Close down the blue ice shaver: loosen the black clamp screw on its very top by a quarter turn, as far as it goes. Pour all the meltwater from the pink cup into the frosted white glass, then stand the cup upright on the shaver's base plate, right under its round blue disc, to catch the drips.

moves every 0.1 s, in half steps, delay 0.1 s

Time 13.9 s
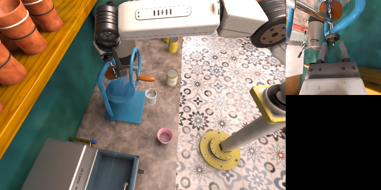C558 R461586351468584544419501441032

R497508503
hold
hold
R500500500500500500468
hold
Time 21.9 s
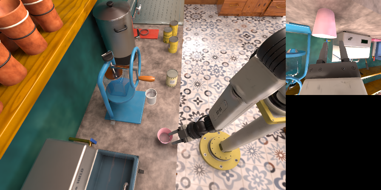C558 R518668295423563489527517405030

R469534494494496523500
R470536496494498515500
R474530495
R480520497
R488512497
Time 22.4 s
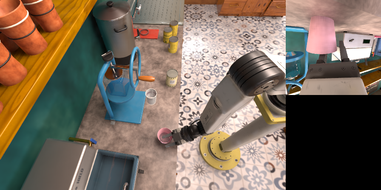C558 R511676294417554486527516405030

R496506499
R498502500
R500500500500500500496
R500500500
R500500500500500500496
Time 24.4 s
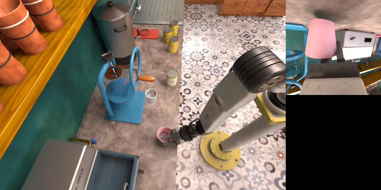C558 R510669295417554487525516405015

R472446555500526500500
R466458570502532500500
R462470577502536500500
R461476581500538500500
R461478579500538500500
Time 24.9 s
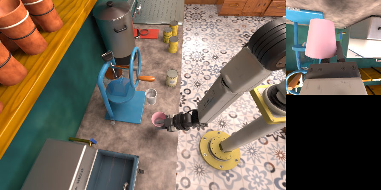C558 R501659313417554512497517401015

R465478574500536500500
R468480568500532500500
R473482555500526500500
R481486543500522500500
R486492530502514500500
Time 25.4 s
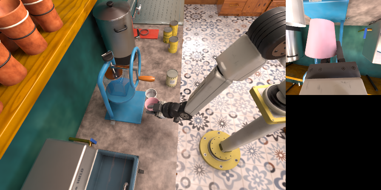C558 R493654329423554534470516406015

R491494518502508500500
R498498508500504500500
R500498502
hold
hold
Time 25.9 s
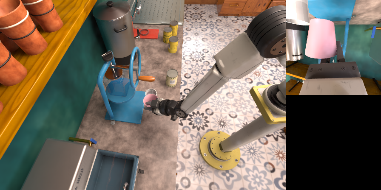C558 R492653332424554537466517407015

R500508502492500500500
R500516506484500500500
R501520513473500501500
R502522515465500501500
R502518515461500500500
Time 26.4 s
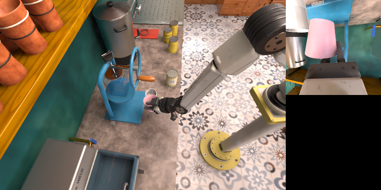C558 R492657334424559527466499406015

R502512515461500498500
R500502515461500498500
R499494512461500500500
R499488512461500500500
R501484513461500500500
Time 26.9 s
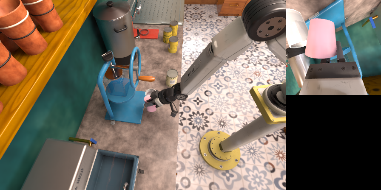C558 R492657338425565504466466412015

R499484512465500501500
R499488510469500500500
R500492508475500502500
R500494506479500501500
R501496504485500500500
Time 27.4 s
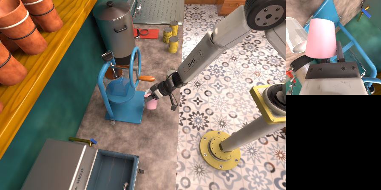C558 R492655340424564486466444425015

R501496502490500499500
R501498502490500499500
R499498504492500500500
R499498504492500500500
R500498502492498500500
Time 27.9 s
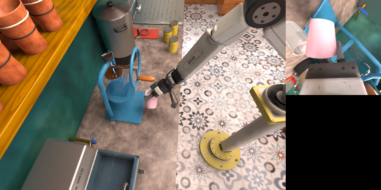C558 R492654341424562481466437430015

R501498502490500499500
R501498504490500499500
R501498504490500499500
R499498504490500499500
R499498504489500501500
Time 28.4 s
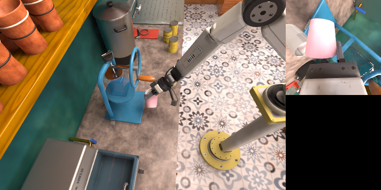C558 R492653342425561475466431436015

R501496504489500501500
R501496504490500499500
R499498504488500499500
R499498504487500501500
R500498506485500500500
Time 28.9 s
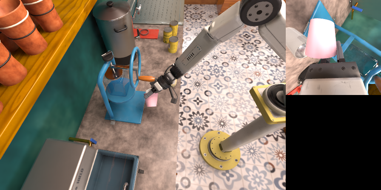C558 R492653343424557468466424444015

R500498506485500500500
R500498506485500500500
R500496506485500500500
R500496508484500500500
R500498508482500499500
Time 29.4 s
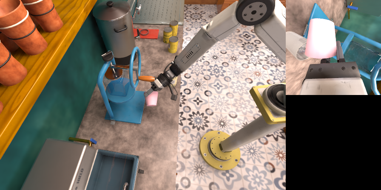C558 R492652345424552461466417455015

R500498508479500501500
R501496511477500500500
R501494513473500499500
R500494515469500500500
R499494518465500501500
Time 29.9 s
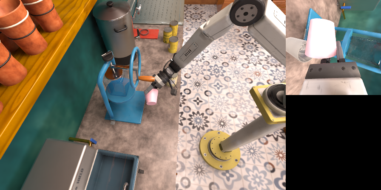C558 R492651348424542450466409476015

R499494518463500501500
R499494518463500501500
R500496516471500501500
R501500511480500499500
R500500506490500499500
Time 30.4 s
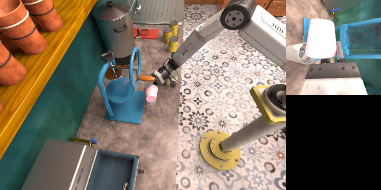C558 R492650352424525440466406503015

hold
hold
hold
hold
hold
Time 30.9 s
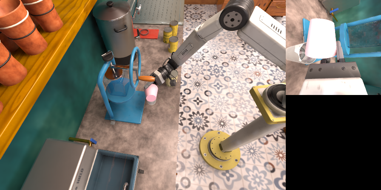C558 R492650353424525439466406504015

hold
R499500496508500500500
R499502489516500500500
R500502485527500501500
R500504484533500500500
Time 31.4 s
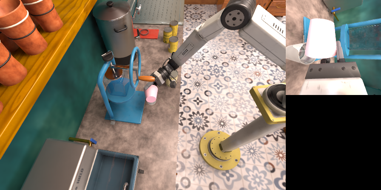C558 R492650351424531443467406493015

R501506480537500499500
R501506482537500499500
R501506482537500499500
R500506484537500499500
R498506483537500499500
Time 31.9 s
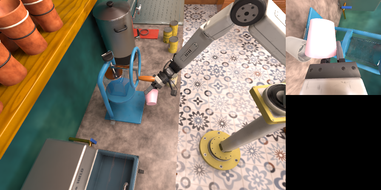C558 R492652346424549457466414462015

R498506483537500499500
R500506485537500501500
R502506486537500501500
R502506486537500499500
R500508485537500499500
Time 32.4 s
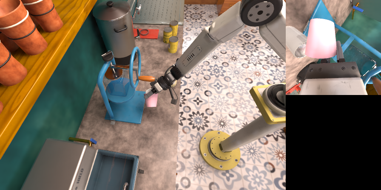C558 R492653342424561476466432435015

R499508487537500499500
R500512485537500499500
R500512485537500501500
R499514487537500501500
R499514487539500500500
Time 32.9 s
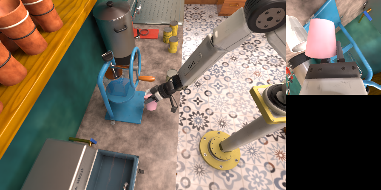C558 R492656338424565498466458416015

R497512487539502500500
R491510485535504499500
R484508483533508498500
R476506481532512498500
R470508480530514497500
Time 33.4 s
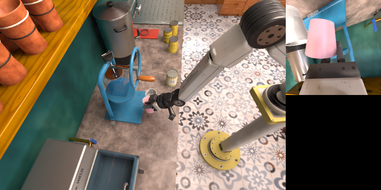C558 R489659334425563523461487409015

R465512485527516499500
R460522494529520499500
R460530502530520497500
R463534507528520497500
R471532509523516498500
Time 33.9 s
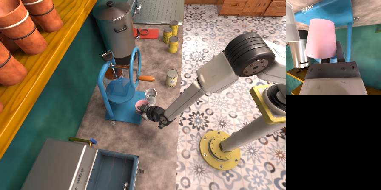C558 R478665332433554550446511416015

R480524505515510498500
R489514503509506498500
hold
hold
hold
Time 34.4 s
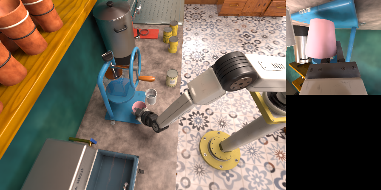C558 R476669333436551558442519421015

hold
hold
hold
hold
hold
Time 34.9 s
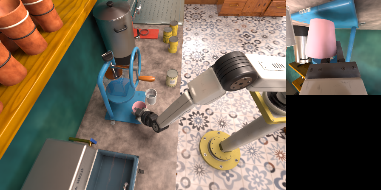C558 R476669333436551558442518420015

hold
hold
hold
hold
hold
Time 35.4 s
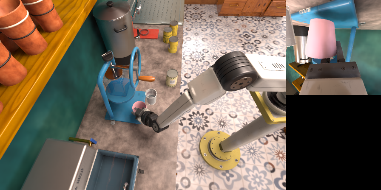C558 R476669333436551558442518420015

hold
hold
hold
hold
hold
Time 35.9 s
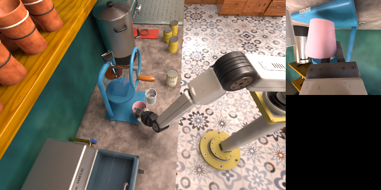C558 R476669333436551558442518420015

hold
hold
hold
hold
hold
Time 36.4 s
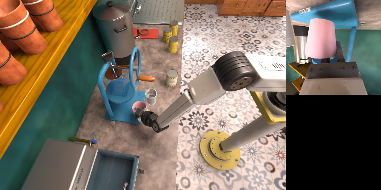C558 R476669333436551558442518420015

hold
hold
hold
hold
hold
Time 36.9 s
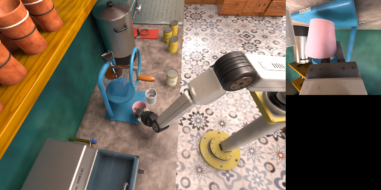C558 R476669333436551558442518420015

hold
R490502506
R480504513
R466508526
R454510536
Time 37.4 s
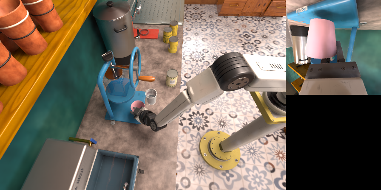C558 R471670336436551558442518420015

R447512538
R447510536
R454508534499500498500
R461506529
R467504523
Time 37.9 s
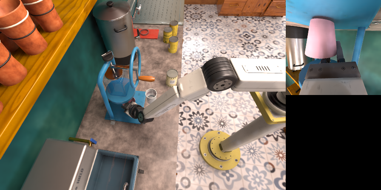C558 R459672345437552558442519420015

R472502520
R482502514
R490506508
hold
hold
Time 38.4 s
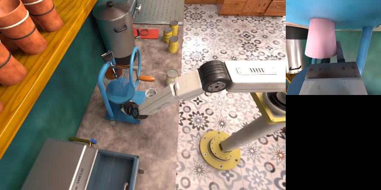C558 R454673349437552558442519420015

hold
hold
hold
hold
R500502500500500500516
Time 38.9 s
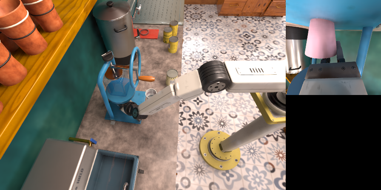C558 R454673348437552558442519420015

hold
hold
hold
R502498499501500502500
R508492494505498505500
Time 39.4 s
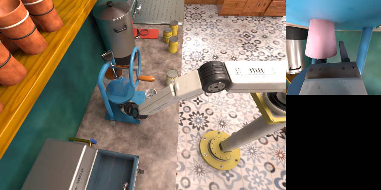C558 R454673348437551558442519420031

R514486487508498510500
R520478480511496515500
R525472473512496518500
R538472464
R550470457503500503538
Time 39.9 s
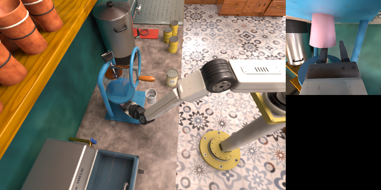C558 R461668342430539560442518420031

R567468449499500498500
R576468445494502492500
R571472450492502490500
R560478460494502492500
R542486472495502495500
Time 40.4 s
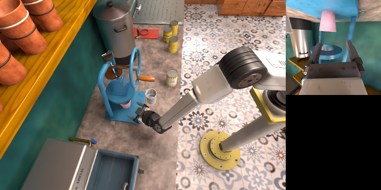C558 R479660329433545558443518420068

R523490481497502495500
R510496492
hold
hold
hold
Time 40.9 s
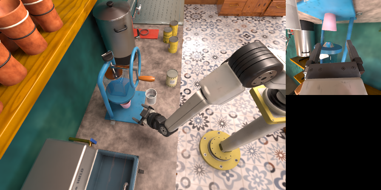C558 R482659327434547558443519420068

hold
hold
hold
hold
hold
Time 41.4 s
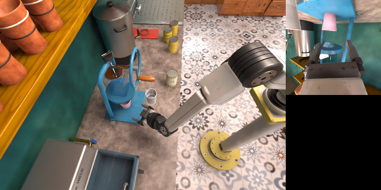C558 R482659327434547558443519420068

hold
hold
hold
hold
hold
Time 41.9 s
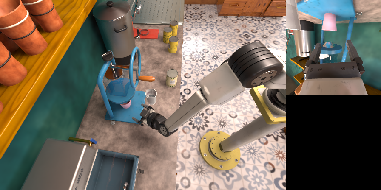C558 R482659327434547558443519420068

hold
hold
hold
hold
hold
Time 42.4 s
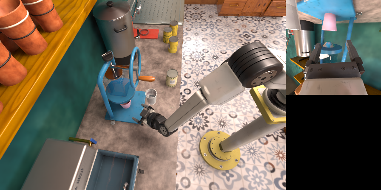C558 R482659327434547558443519420068

hold
hold
hold
hold
hold
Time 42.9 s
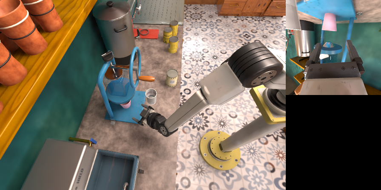C558 R482659327434547558443519420068

hold
hold
hold
hold
hold
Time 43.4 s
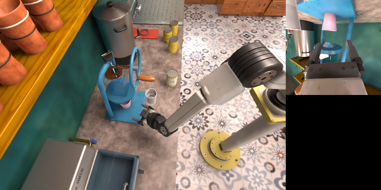C558 R482659327434547558443519420068

hold
hold
hold
hold
hold
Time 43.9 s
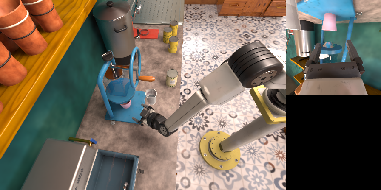C558 R482659327434547558443519420068

hold
hold
hold
hold
hold
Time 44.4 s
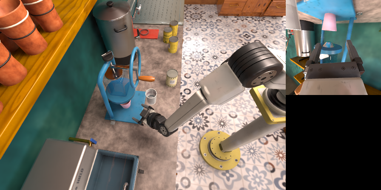C558 R482659327434547558443519420068

hold
hold
hold
hold
hold
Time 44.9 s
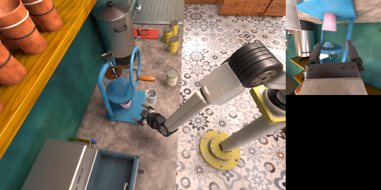C558 R482659327434547558443519420068

hold
hold
hold
hold
hold
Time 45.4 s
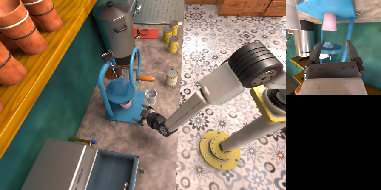C558 R482659327434547558443519420068

hold
hold
hold
hold
hold
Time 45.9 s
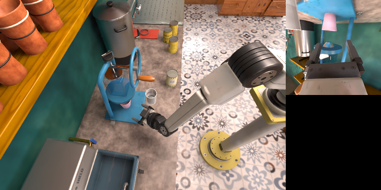C558 R482659327434547558443519420068

done
